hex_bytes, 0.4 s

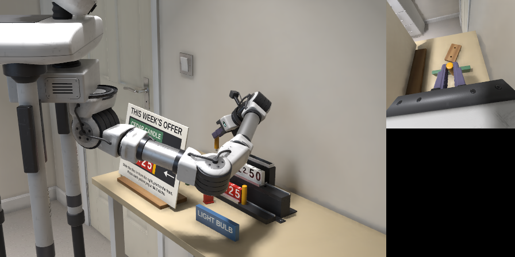R 83 576 1712, -53 62 57, 74 0 68, 14. Base. Camera 753, 0 31 95, 100 0 0

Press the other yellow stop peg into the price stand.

65A76839C7B07FB844FFF800800800
